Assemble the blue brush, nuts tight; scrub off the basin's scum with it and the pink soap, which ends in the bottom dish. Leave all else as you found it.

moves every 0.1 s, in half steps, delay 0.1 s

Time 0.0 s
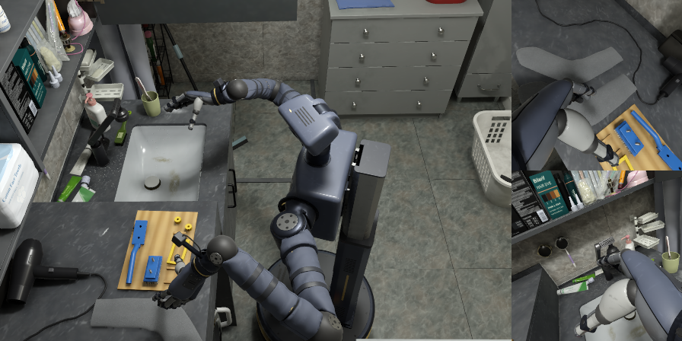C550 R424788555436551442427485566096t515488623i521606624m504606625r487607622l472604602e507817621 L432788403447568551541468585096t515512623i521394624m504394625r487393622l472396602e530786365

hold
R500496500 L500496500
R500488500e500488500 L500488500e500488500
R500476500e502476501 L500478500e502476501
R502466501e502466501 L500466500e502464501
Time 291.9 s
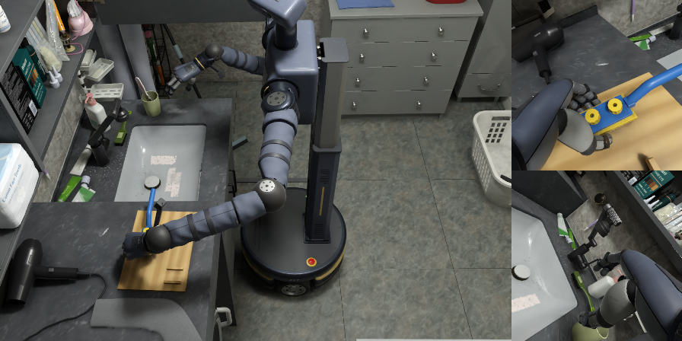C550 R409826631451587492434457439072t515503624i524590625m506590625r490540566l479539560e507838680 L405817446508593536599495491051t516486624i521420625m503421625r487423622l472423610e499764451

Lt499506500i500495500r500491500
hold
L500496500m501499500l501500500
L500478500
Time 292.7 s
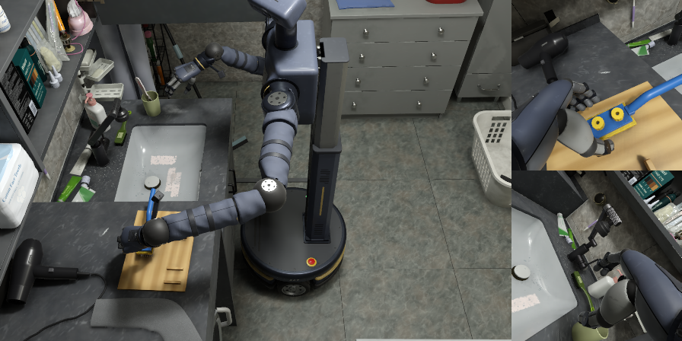C550 R409826631451587492434457439072t515503624i524590625m506590625r490540566l479539560e507838680 L405806446508593536600495491066t515494624i521413625m504413625r487413622l473411609e500764451

L498430578492492512500
L500444608488490517500
L500454627485490518500
L499460635485490518500e524502498
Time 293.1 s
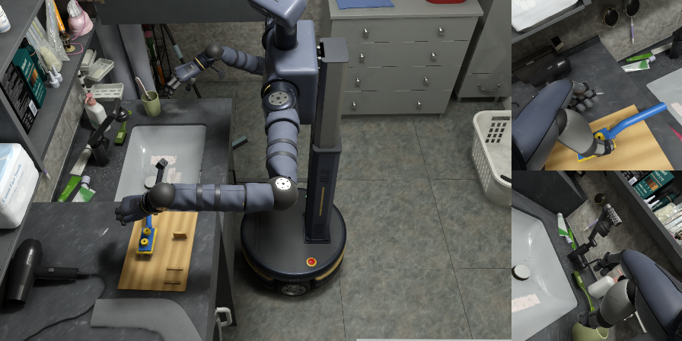C550 R409826631451587492434457439072t515503624i524590625m506590625r490540566l479539560e507838680 L405792464496596529600505497066t515494624i521413625m504413625r487413622l473411609e507762450

L497462635487488519500
L497462635486488521500
L497462635487488519500
L499462635487488519500e433498504
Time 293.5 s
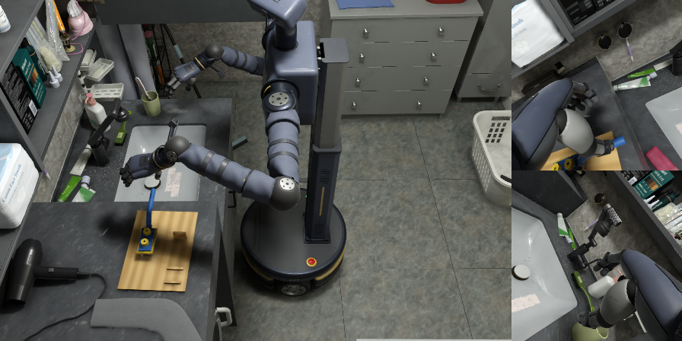C550 R409826631451587492434457439072t515503624i524590625m506590625r490540566l479539560e506838680 L404784492480597517598519504066t515494624i521413625m504413625r487413622l473411609e509762450

Re503494499 L497462635487488519500e407490510
L495464634485490520500e382482522
L496462632485488520500
L497466630487488519500
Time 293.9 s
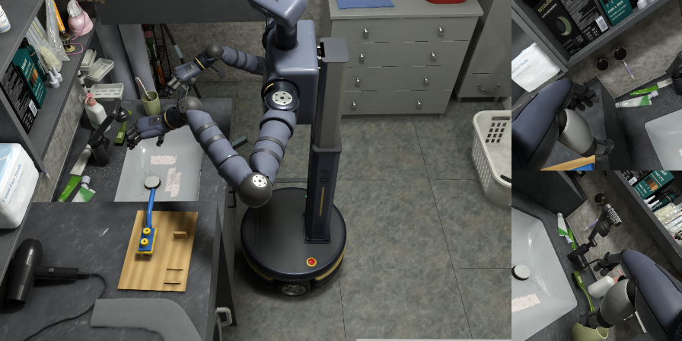C550 R409826631451587492434457439072t515503624i524590625m506590625r490540566l479539560e507837680 L403776520465594504593534510066t515494624i521413625m504413625r487413622l473411609e490760453

L496468619488490517500
L497476592490492511500e386466577
L500484561493494508500e427474557
L503490529
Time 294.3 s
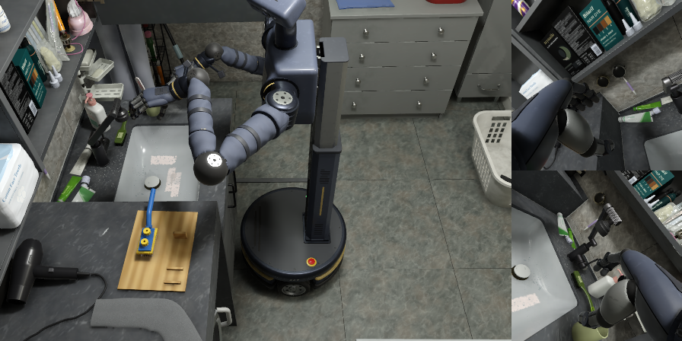C550 R408826632451587492434457439072t515503624i524590625m506590625r490540566l479539560e507837680 L402769542455589494588546513066t515494624i521413625m504413625r487413622l473411609e460754468

hold
hold
hold
hold
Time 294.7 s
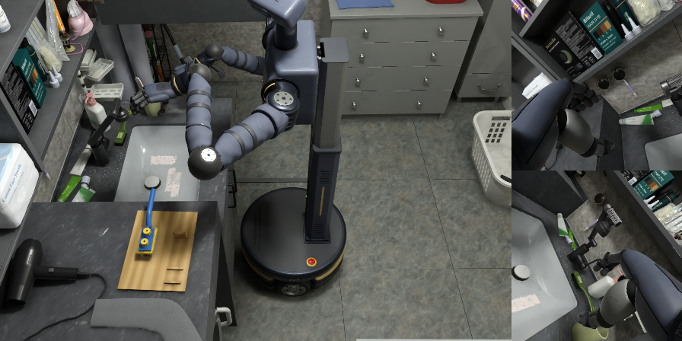C550 R409826631451587492434457439072t515503624i524590625m506590625r490540566l479539560e507838680 L402768544454588493587547514066t515494624i521413625m504413625r487413622l473411609e456753472

hold
hold
L500502500
hold
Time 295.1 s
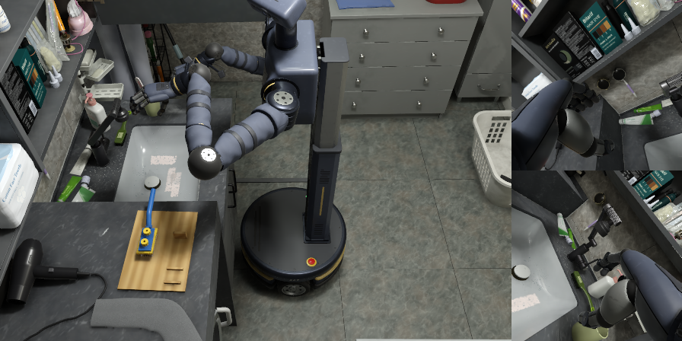C550 R409826632451587492434457439072t515503624i524590625m506590625r490540566l479539560e507838680 L402768544454588493587547513066t515494624i521413625m504413625r487413622l473411609e456753471

hold
hold
B500500503
L500500500 B500500512
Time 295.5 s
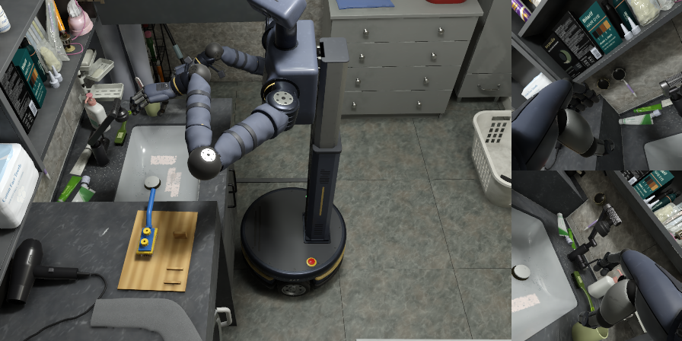C550 R409826631451587492434457439072t515503624i524590625m506590625r490540566l479539560e507838680 L402769544454588493587547513066t515494624i521413625m504413625r487413622l473411609e456753472

B500500525
L501500496 B500500539
R499500496 B500500551
B500500561
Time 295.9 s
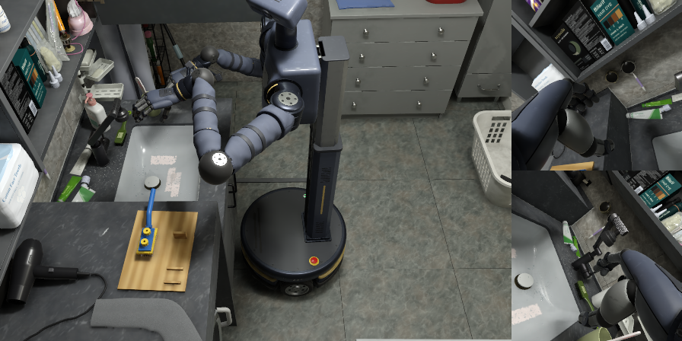C550 R405826621452587488439457433072t515503624i524590625m506590625r490540566l479539560e501838679 L406769534455589489586547521066t515494624i521413625m504413625r487413622l473411609e464753467

R501498496500498500500 L501500496 B500500568
R501498498 B500500573
B500500576
B500500577
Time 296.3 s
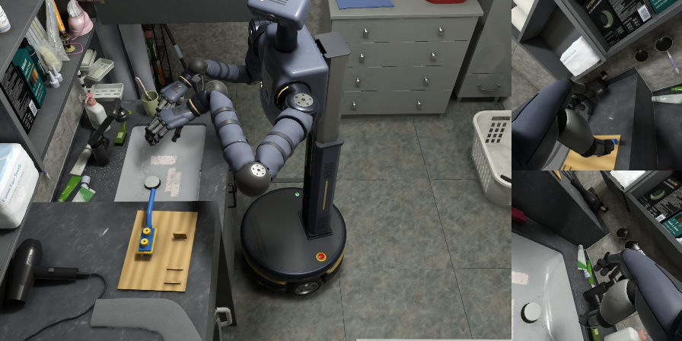C550 R401826595455587478455457422072t515503624i524590625m506590625r490540566l479539560e483838672 L420769509458588480580547538066t515494624i521413625m504413625r487413622l473411609e489753456

B500500575
B500500571
B500500564
B500500555
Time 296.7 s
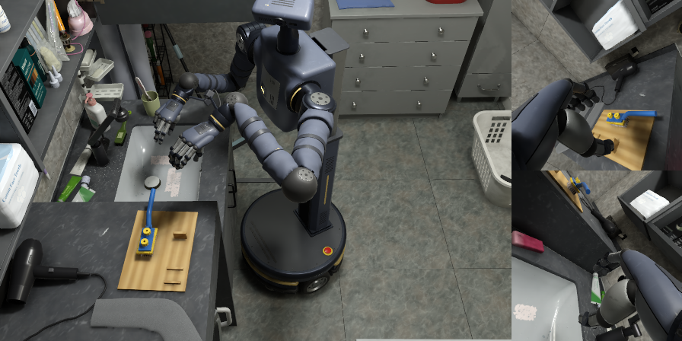C550 R403826567461587469473457414072t515503624i524590625m506590625r490540566l479539560e466838660 L440769488463588472570547554066t515494624i521413625m504413625r487413622l473411609e520753451

B500500544
R499500502 B500500531
R499500504 L497498503 B500500518
hold
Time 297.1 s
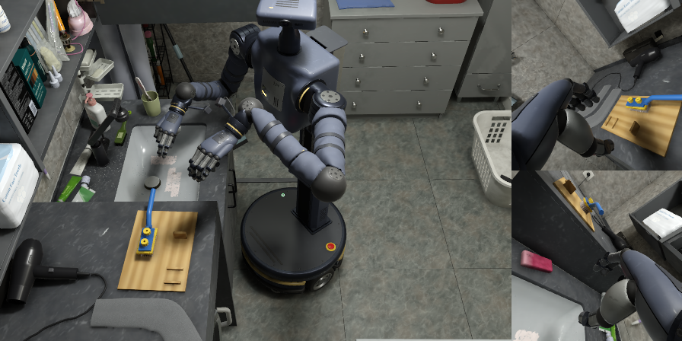C550 R407826552465587464484457411072t515503624i524590625m506590625r490540566l479539560e457838650 L453769478466588468563547562066t515494624i521413625m504413625r487413622l473411609e539753451

R499500504500502500500 L497500503
hold
hold
hold
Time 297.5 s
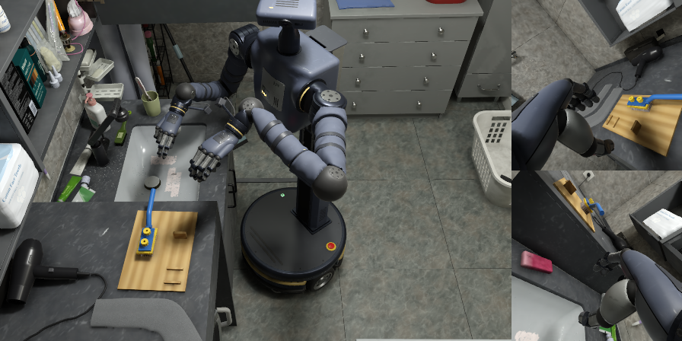C550 R407826552465587464483457411072t515503624i524590625m506590625r490540566l479539560e457838650 L453769478467588467563547563066t515494624i521413625m504413625r487413622l473411609e540753451

hold
Rt500499500i499502500m500497499
Rt500495500i497506500m499479493
Rt500490500i494511500m499462477
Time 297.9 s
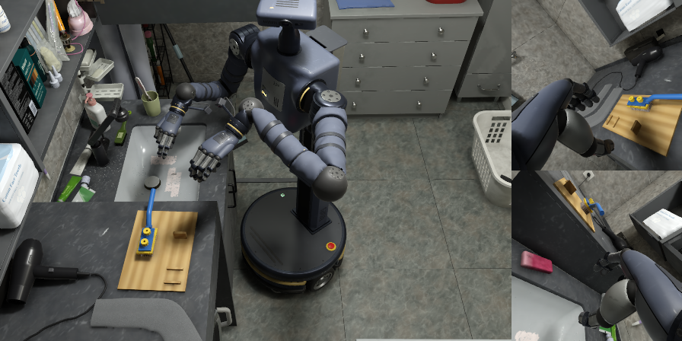C550 R407826552465587464483457411072t515503624i523591625m506589625r490540566l479539560e457838650 L453769478467588467563547563066t515494624i521413625m504413625r487413622l473411609e539753451

Rt500487499i493510499m500459462
Rt500490498i494509498m501474461
Ri497504499m501490475
Rm501497489
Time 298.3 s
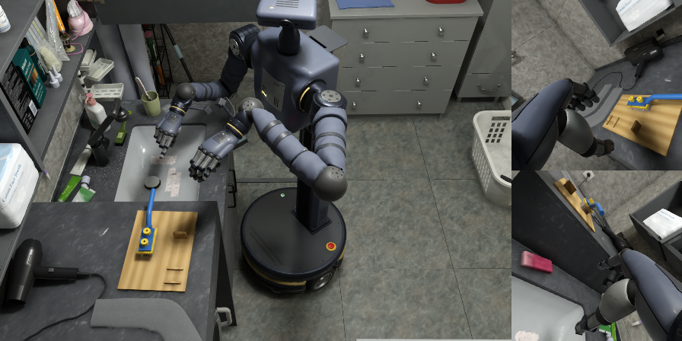C550 R407826552465587464483457411069t515490623i516602625m506544584r490540566l479539560e457838650 L453769478467588467563547563066t515494624i521413625m504413625r487413622l473411609e539753451

Rm500499494
Rt500499500m500500495
hold
hold
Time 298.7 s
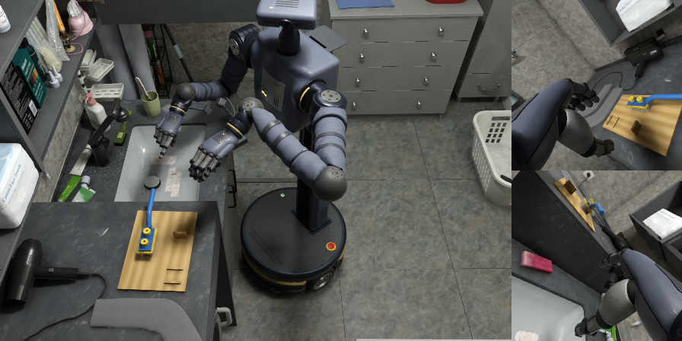C550 R407826552465587464483457411072t515488623i515605624m506543575r490540566l479539560e457838650 L453769478467588467563547563066t515494624i521413625m504413625r487413622l473411609e539753451

hold
hold
hold
hold
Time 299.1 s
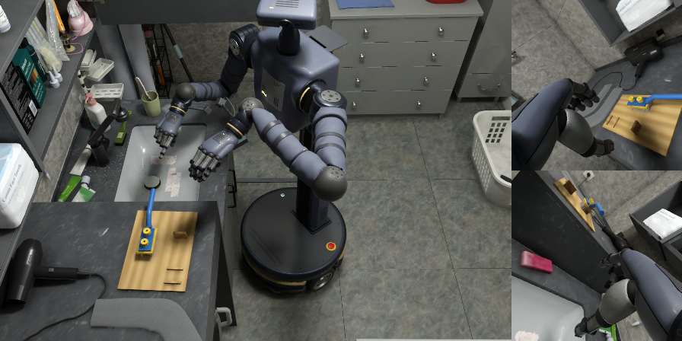C550 R407826552465587464483457411072t515488623i515605624m506544574r490540566l479539560e457838650 L453769478467588467563547563066t515494624i521413625m504413625r487413622l473411609e539753451

hold
hold
hold
hold
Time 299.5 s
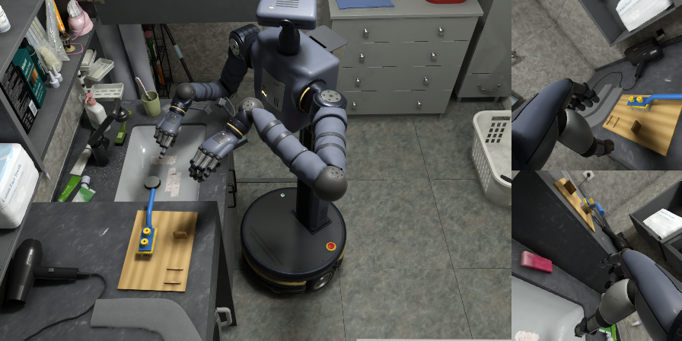C550 R407826552465587464483457411072t515488623i515605624m506544574r490540566l479539560e457838650 L453769478467588467563547563066t515494624i521413625m504413625r487413622l473411609e539753451

hold
hold
hold
hold
